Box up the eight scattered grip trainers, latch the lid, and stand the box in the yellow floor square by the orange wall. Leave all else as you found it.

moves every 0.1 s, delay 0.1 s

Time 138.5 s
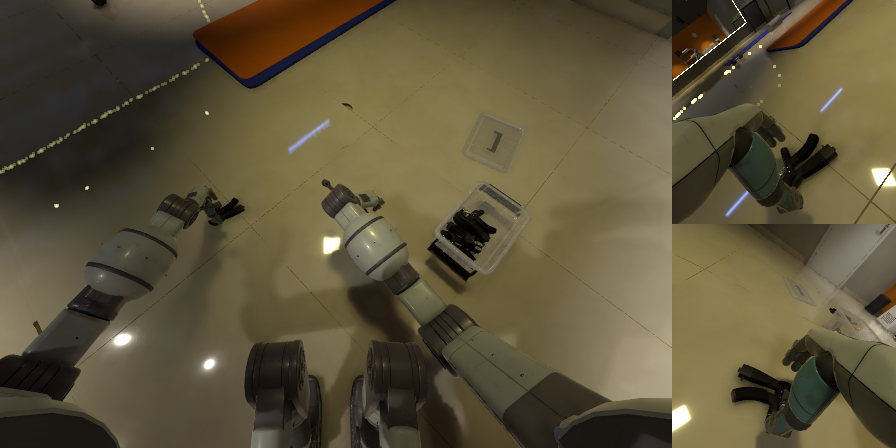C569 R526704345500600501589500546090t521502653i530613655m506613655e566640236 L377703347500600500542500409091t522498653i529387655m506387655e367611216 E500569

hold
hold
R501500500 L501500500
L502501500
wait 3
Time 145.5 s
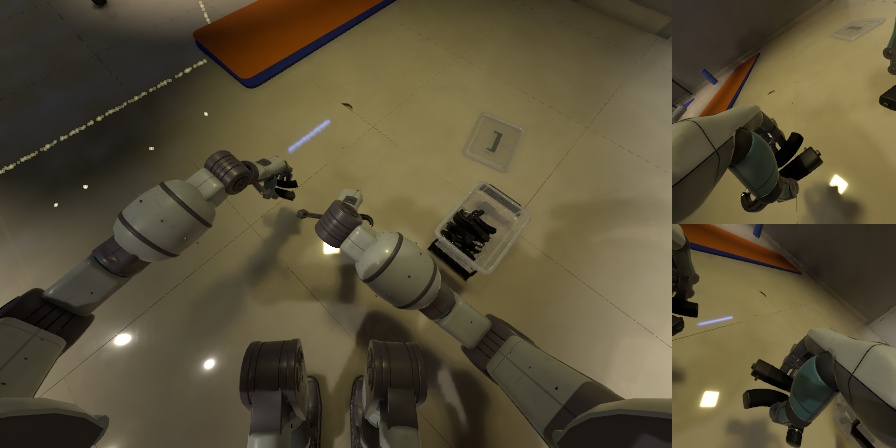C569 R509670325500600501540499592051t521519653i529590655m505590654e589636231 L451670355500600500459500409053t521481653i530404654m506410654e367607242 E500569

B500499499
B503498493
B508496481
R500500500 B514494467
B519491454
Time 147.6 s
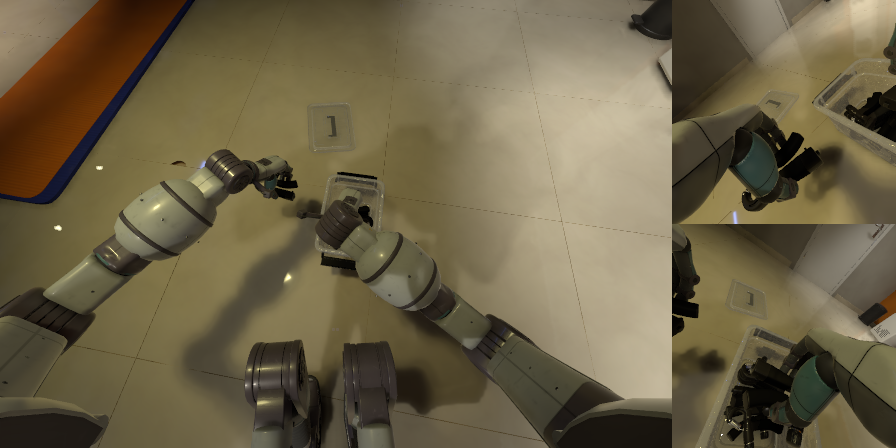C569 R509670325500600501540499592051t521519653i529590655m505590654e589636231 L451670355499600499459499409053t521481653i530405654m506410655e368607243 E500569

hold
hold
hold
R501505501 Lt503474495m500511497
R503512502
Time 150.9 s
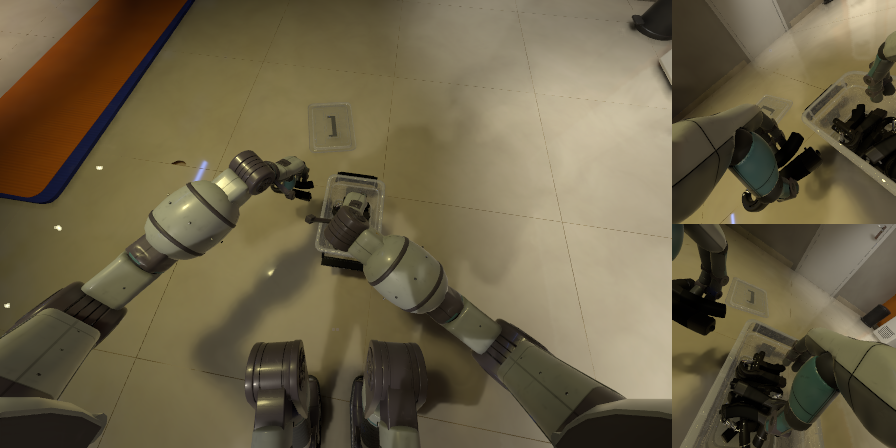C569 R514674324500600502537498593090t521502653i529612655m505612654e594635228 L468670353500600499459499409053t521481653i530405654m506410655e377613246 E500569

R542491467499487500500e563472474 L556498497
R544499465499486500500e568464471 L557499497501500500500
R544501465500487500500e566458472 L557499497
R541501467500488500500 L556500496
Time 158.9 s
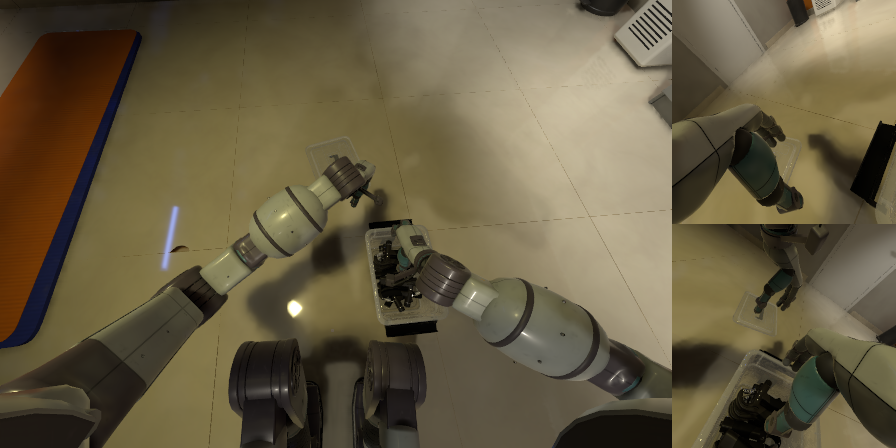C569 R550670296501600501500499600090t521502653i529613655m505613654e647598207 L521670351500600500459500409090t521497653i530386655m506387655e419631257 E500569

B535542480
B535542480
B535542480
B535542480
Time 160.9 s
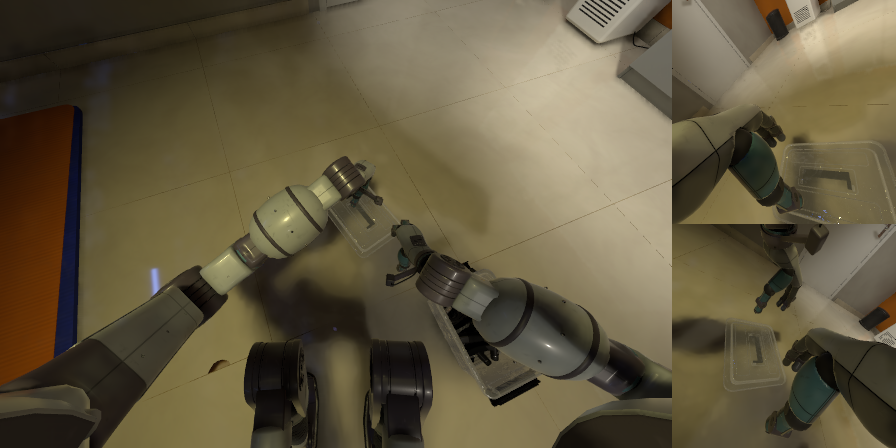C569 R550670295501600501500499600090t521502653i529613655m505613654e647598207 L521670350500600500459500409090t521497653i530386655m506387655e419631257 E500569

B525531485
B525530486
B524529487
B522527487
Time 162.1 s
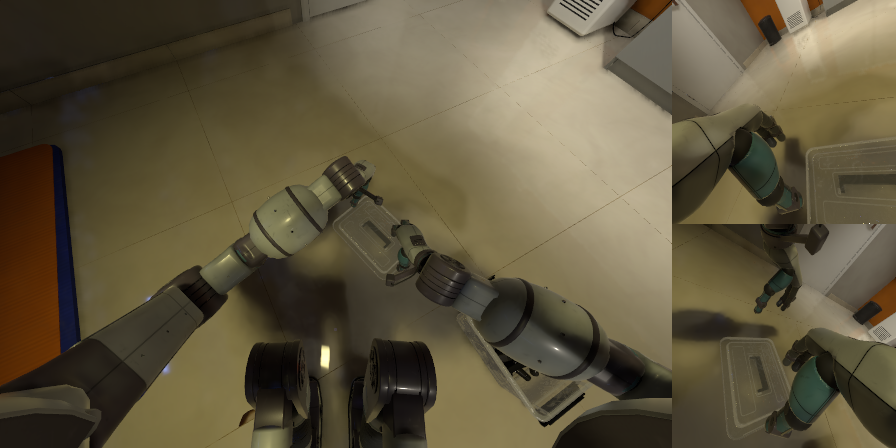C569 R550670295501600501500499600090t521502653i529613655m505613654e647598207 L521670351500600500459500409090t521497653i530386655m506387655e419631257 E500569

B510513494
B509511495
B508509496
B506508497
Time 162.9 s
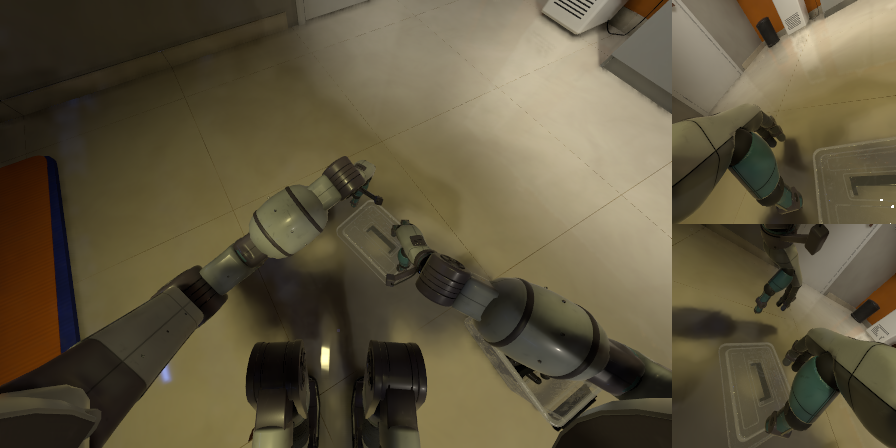C569 R550670296501600501500499600090t521502653i529613655m505613654e647598207 L521670351500600500459500409090t521497653i530386655m506387655e419631257 E500569

B500504495
B499508490
B499512485
B499515481
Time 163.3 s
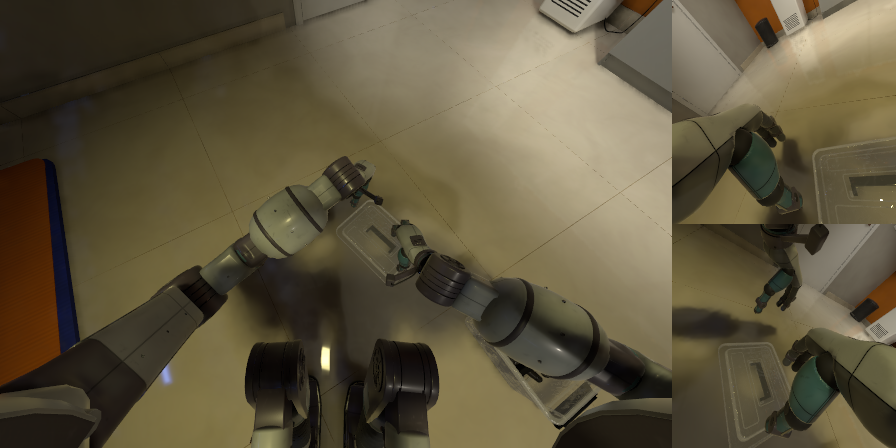C569 R549670295500600501500499600090t521502653i529613655m505613654e647598207 L521670350500600500459500409090t521497653i530386655m506387655e419631257 E500569

B499518476
B499522471
B499526467
B500529463
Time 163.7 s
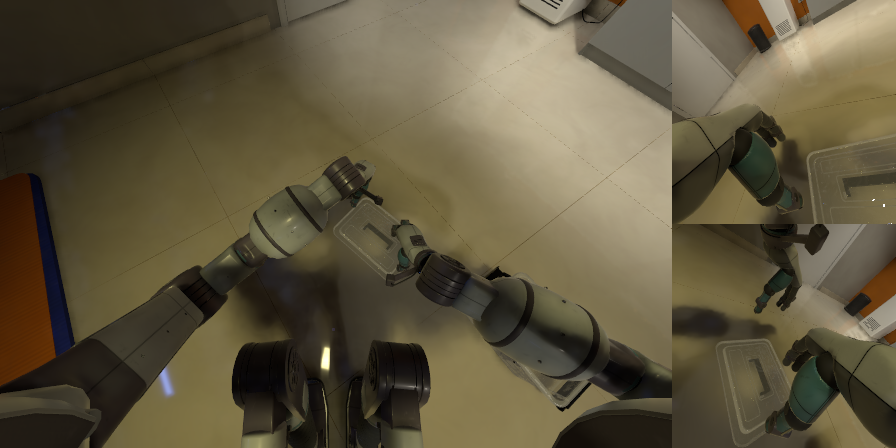C569 R549670296500600501500499600090t521502653i529613655m505613654e647598207 L521670351500600500459500409090t521497653i530386655m506387655e419631257 E500569

B500531460
B499533456
B499535454
B499537452
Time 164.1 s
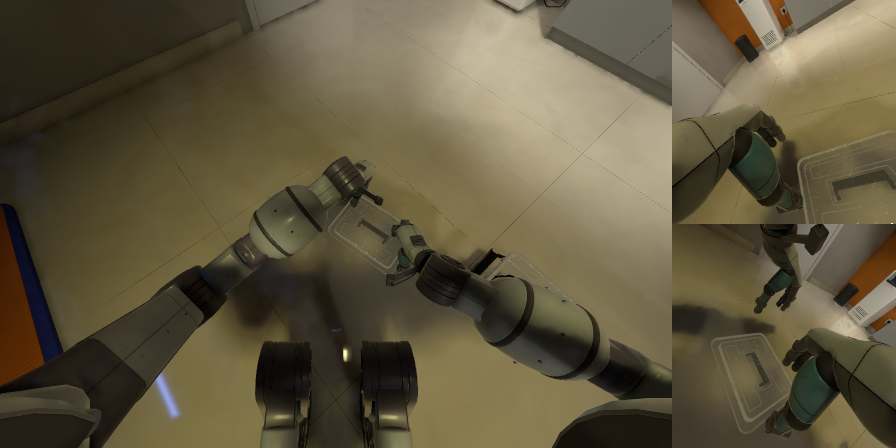C569 R549670295500600501500499600090t521502653i529613655m505613654e647598207 L521671350500600500459500409090t521497653i530386655m506387655e419631257 E500569

B499538450
B499540448
B499540447
B500541447
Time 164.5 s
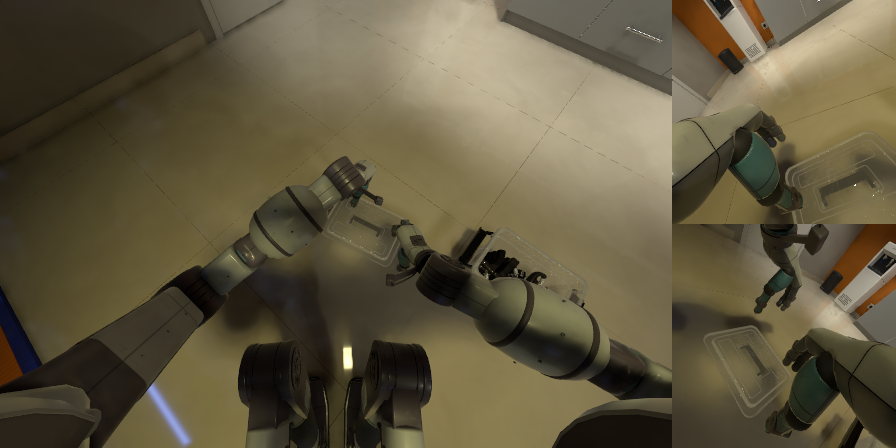C569 R549670296500600501500499600090t521502653i529613655m505613654e647598207 L521670351500600500459500409090t521497653i530386655m506387655e419631257 E500569

B500541448
B499540448
B499539449
B499538450
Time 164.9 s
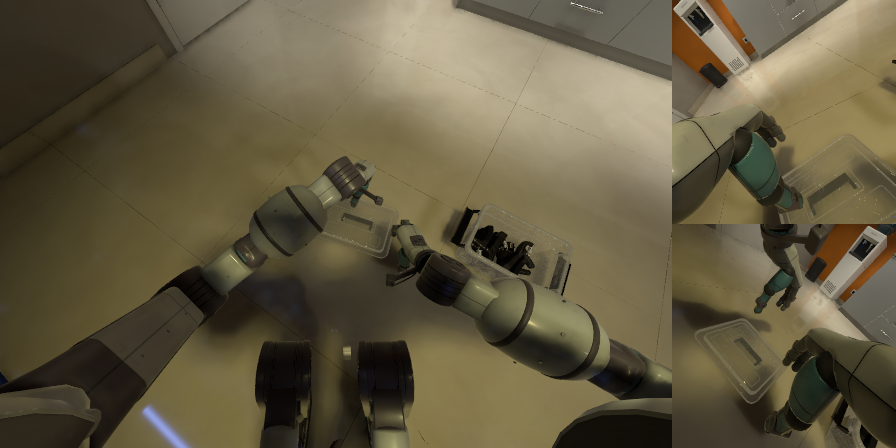C569 R550670296501600501500499600090t521502653i529613655m505613654e647598207 L521670351500600500459500409090t521497653i530386655m506387655e420631257 E500569

B499537452
B499535455
B499532458
B500530461
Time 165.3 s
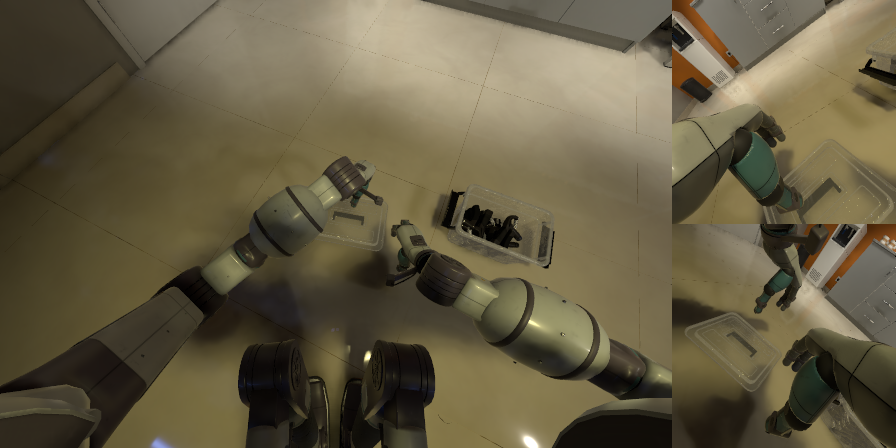C569 R550670296500600501500499600090t521502653i529613655m505613654e647598207 L521670351500600500459500409090t521497653i530386655m506387655e419631257 E500569

B500527464
B499524468
B499521472
B499518477
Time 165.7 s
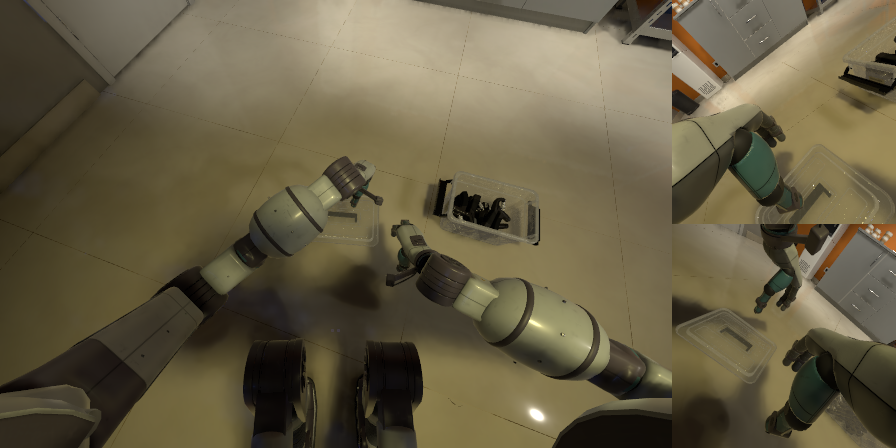C569 R550670295501600501500499600090t521502653i529613655m505613654e647598207 L521670350500600500459500409090t521497653i530386655m506387655e420631257 E500569

B499514482
B499510487
B500506491
hold
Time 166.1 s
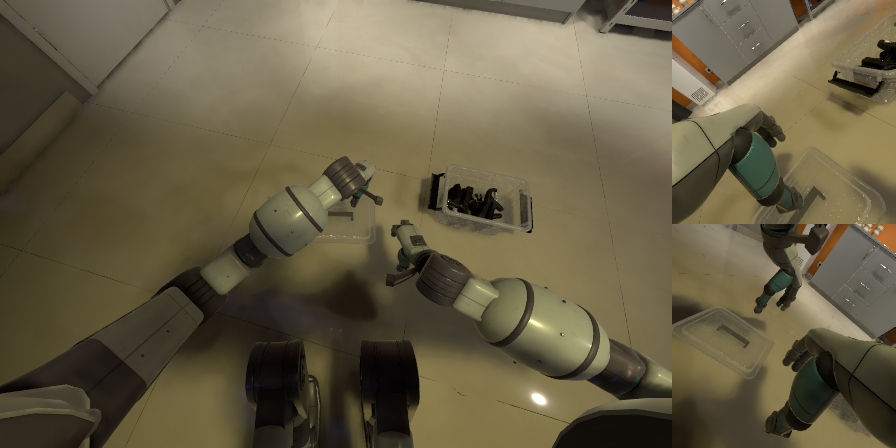C569 R550670296501600501500499600090t521502653i529613655m505613654e647598207 L521670351500600500459500409090t521497653i530386655m506387655e419631257 E500569

hold
hold
hold
R501502506500501501500 L493502501500498499500
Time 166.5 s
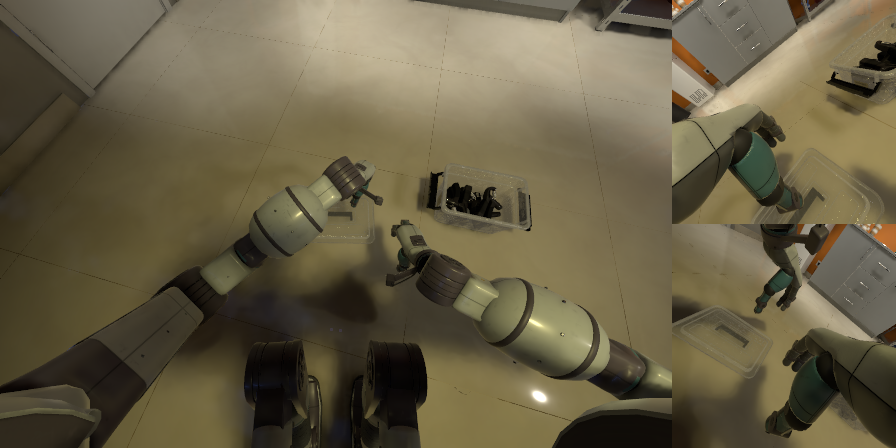C569 R550670296501600501500499600090t521502653i529613655m505613654e647598207 L521670351500600500459500409090t521497653i530386655m506387655e419631257 E500569

R502504514501502501500 L486504502500497499500
R503507523501503502500 L476507502500495498500
R503510530501503503500 L468508504501492497500
R504513538502504505500e491510514 L458511505501490496500
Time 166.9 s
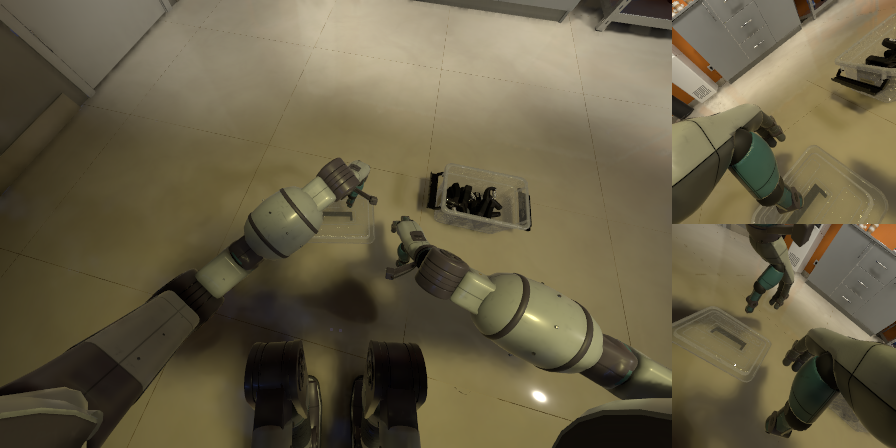C569 R550672301499600502502498600090t521502653i529613655m505613654e645600209 L516672351501600500463501407090t521497653i530386655m506387655e416631254 E500569

R505515545503506505500e489513516 L452513505501488496500
R506516549503506505500 L448514505501488495500
R506516550503506505500 L448514505501487495500e473497474
R506516550503506506500 L446514506501487495500e474496476
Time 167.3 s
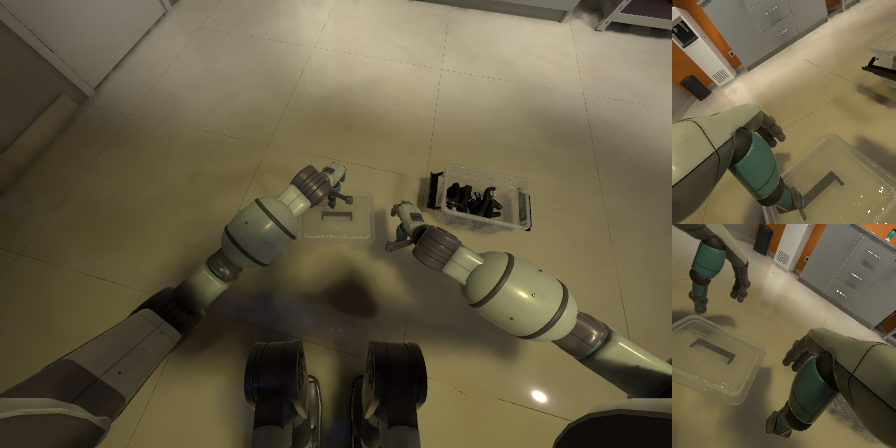C569 R552678319492600505510496599090t521502653i529613655m505613654e641605215 L497677353508600502479504402090t521497653i530386655m506387655e406631244 E500569

R506517550503507506500 L447514506502487495500e478496476
R507519550503507506500 L447514506502487496500
R506521548504507506500 L447515506501487496500
R505525544505506507500e479516515 L448516506501487495500
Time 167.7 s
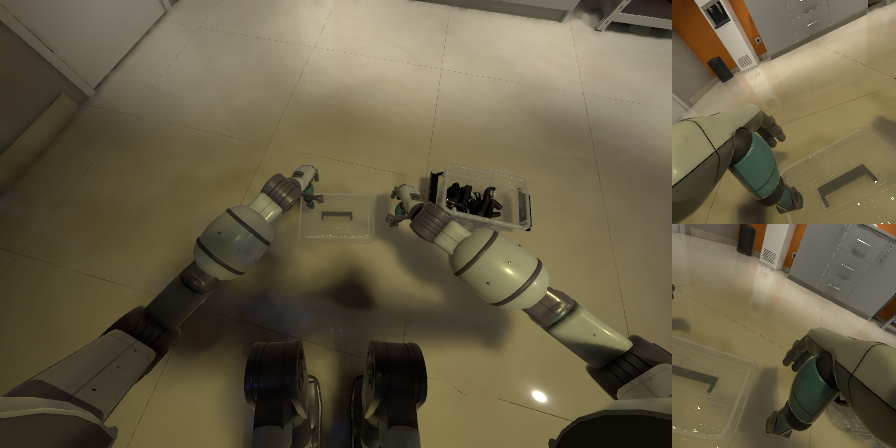C569 R554685340485598509519494598090t521502653i529613655m505613654e633612223 L475682356514599506498507400090t521497653i530386655m506387655e396629234 E500569

R505529538505505509500 L449518506501487495500
R506529530506503511500 L454523507502487493500
R505529521506501513500 L459527508503489491500e497500484
R504527513506500513500 L470530507504493489500e495498489
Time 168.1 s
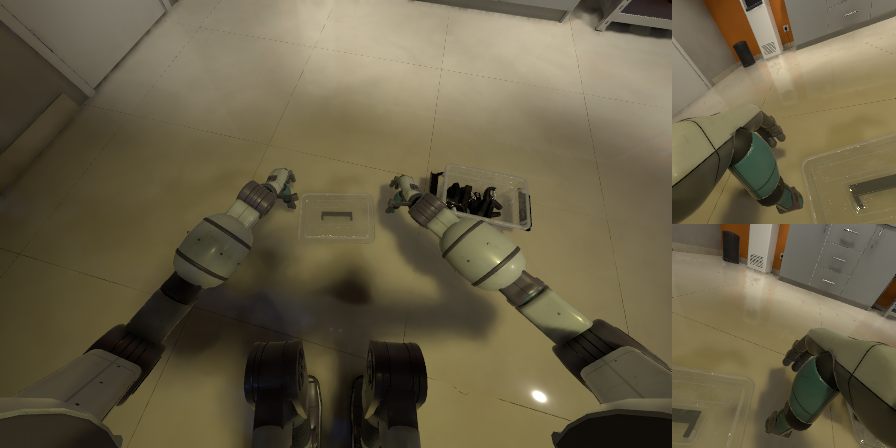C569 R556696357473595516527492596090t521502653i529613655m505613654e625618229 L455690359521597511517507402090t521497653i530386655m506387655e392628226 E500569

R503524509506500511500 L479529508505497487500
R503520505505500508500 L488527506505500488500
R502515503504500506500 L493523506505500489500
R501509501502500504500 L497519504504500491500
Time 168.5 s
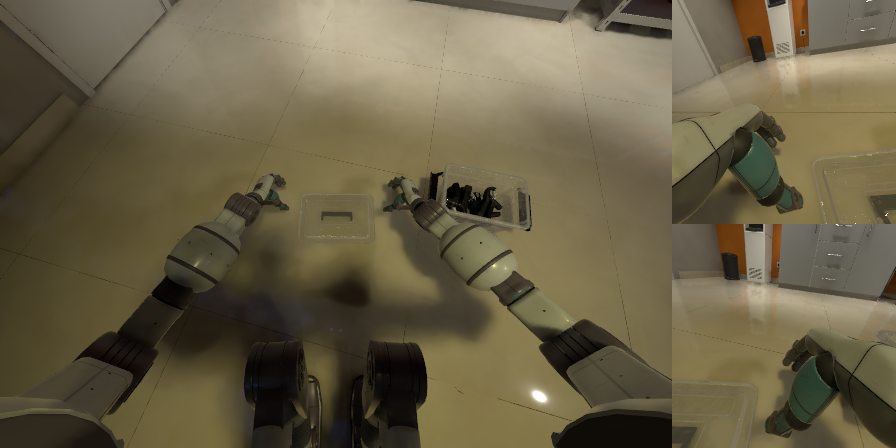C569 R556706361459588522528489595090t521502653i529613655m505613654e621621229 L445702362536591517524509403090t521497653i530386655m506387655e389627223 E500569

R500504500 L498515503503500493500
L499508502
L500503501
hold
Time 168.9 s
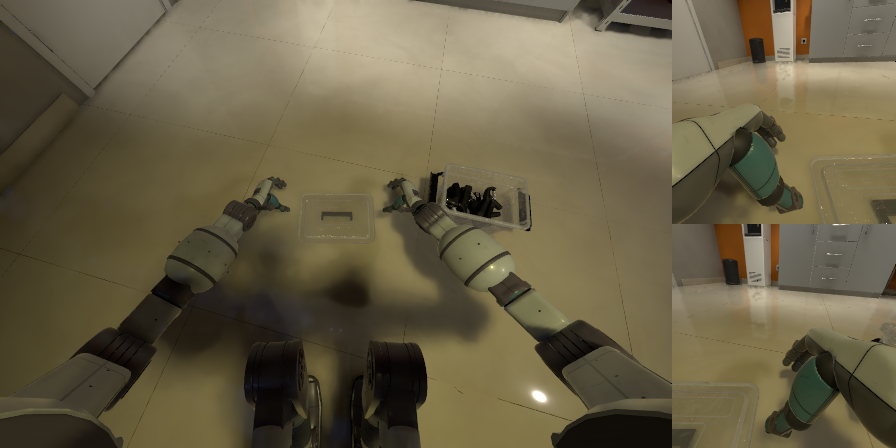C569 R556708362455586524528489595090t521502653i529613655m505613654e620621228 L445708364545587521524511404090t521497653i530386655m506387655e389626225 E500569

L500500500
R500501501 L500501501
R500505505 L500504506501500499500
R500509511501500502500 L501509512501500498500
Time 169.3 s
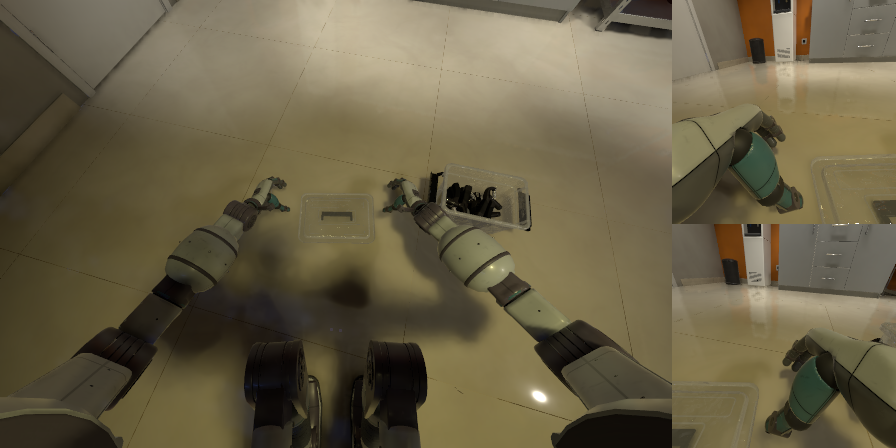C569 R556708362456586524528488595090t521502653i529613655m505613654e620621229 L445708364545586521524511404090t521497653i530386655m506387655e389627225 E500569

R499515519501500503500 L502516520501500497500
R500520525502500503500 L504521525501500497500
R500522524502501503500 L504522525501501497500
R499522519501501503500 L503521520501501497500
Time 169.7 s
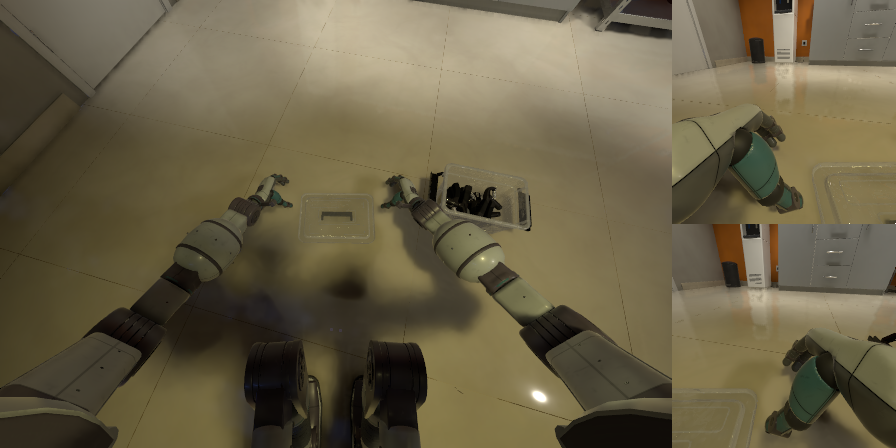C569 R556715371452584525528488595090t521502653i529613655m505613654e615623235 L446715373549584523525512404090t521497653i530386655m506387655e391626234 E500569

R499518511 L500518512
R498514505 L502515504
R494509500500500500500 L506508501
R490504500 L510505499
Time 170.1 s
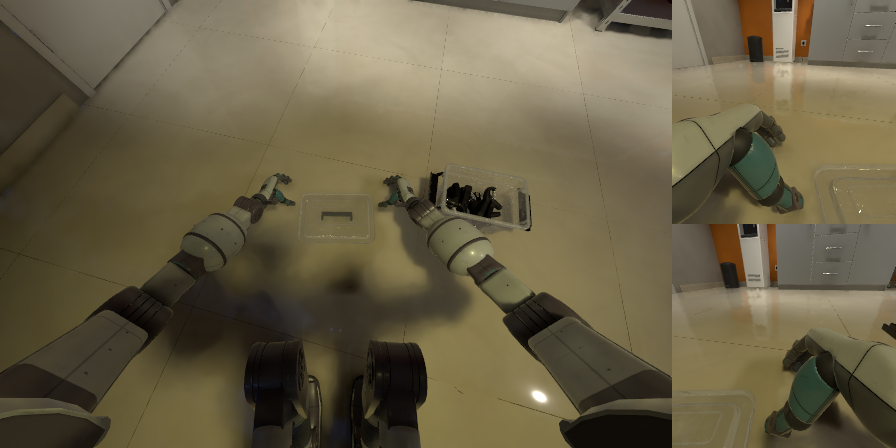C569 R555721375450583526529488595090t521502653i529613655m505613654e609625242 L447721378551583523524512404091t522498653i530386655m506387655e393625245 E500569

R486505499t500501500 L514505499
R484504500 L516505498501499500500t499499500
R484504500 L517505498
R486504500 L514505498
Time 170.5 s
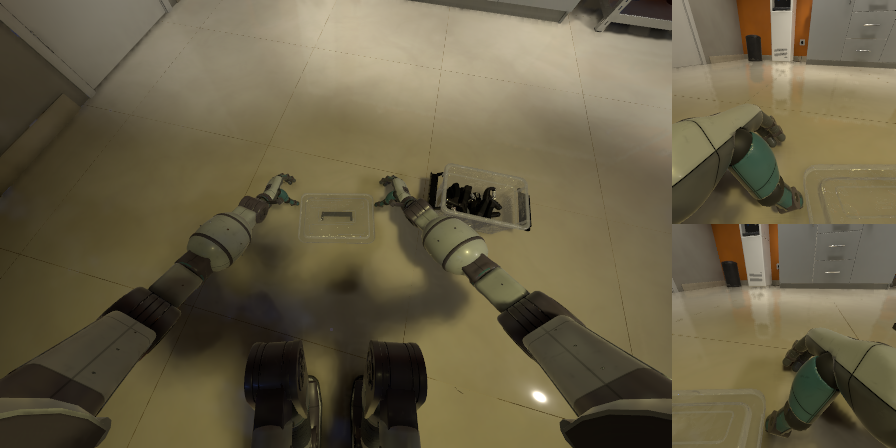C569 R550722375450583525529489595089t521503653i529613655m505613654e607626243 L452721378552583522524511404090t522497653i530386655m506387655e397627245 E500569

R490505499 L510506499
Lt503501500
Rt506498500 Lt505502500
Rt506497500 Lt506502500
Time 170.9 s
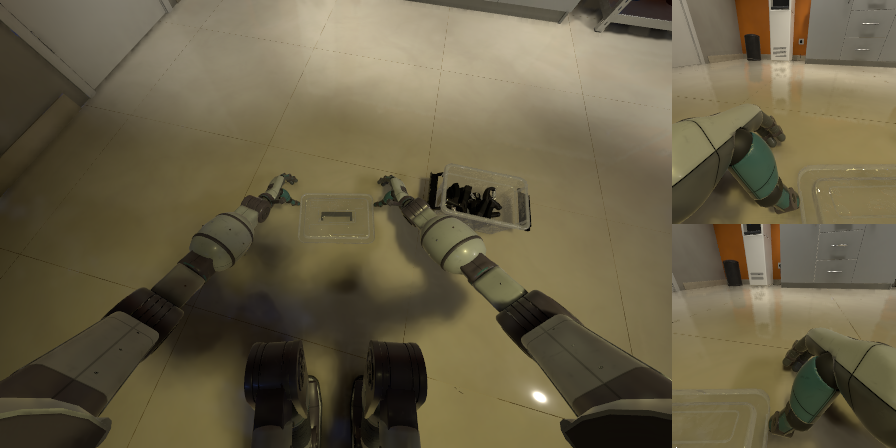C569 R549721375450583524528489595087t517505653i529613655m505613654e606626244 L454721378551583522523511403089t517496653i530386655m506387655e398627245 E500569

Rt507496501 L506507498
Rt508496501 Lt507502501
Rt509496501 Lt508503501
Rt509495500
Rt510495500 Lt509504501
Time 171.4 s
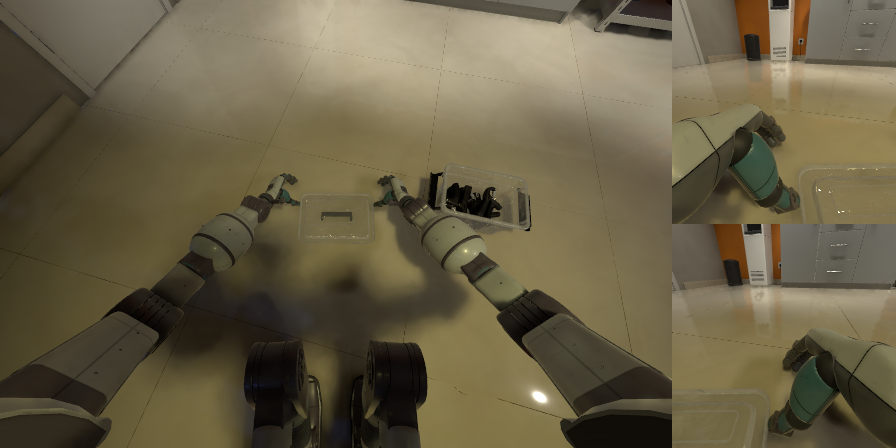C569 R549721375450584524528489595087t518505653i529613655m505613654e607626244 L454721378551583521523511403088t518495653i530386655m506387655e398627245 E500569

R493503500t510494500 L507504499t509504500
R493498500t510494500 L507499499t510505500
R493490499501502501500t511494500 L506491499501498499500
R494480499t512494500e505500492 L505481499500498499500t511505500
R495471500500502502500e513495493 L504472499499498498500t513504500
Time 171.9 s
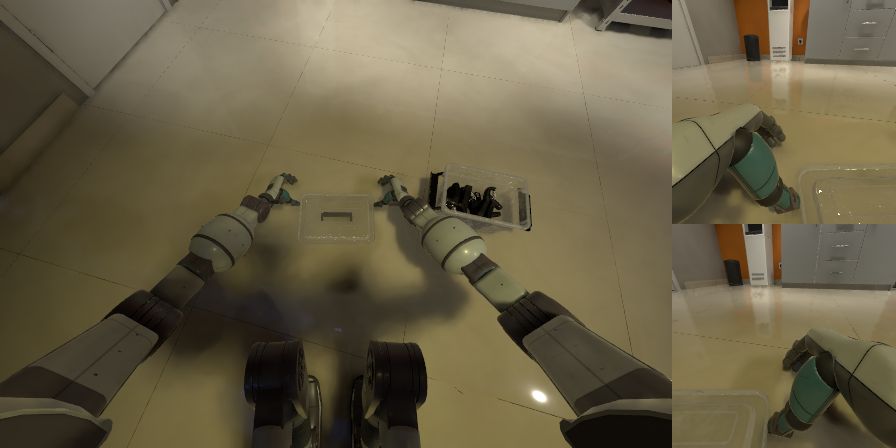C569 R549720374451584524528489596090t517502653i529613655m505613654e607626242 L454720376551583521523511403090t517497653i530386655m506387655e397627243 E500569

R496465499499502503500t514496500 L505466498t514503500e491499487
R496459498497502503500t515497500 L504460499497498497500e487496490
R495455498495502504500t515498500 L504455499495498497500t515502501e484493494
R494453498493501505500t515498500 L503454497493498496500t515501501e482490498
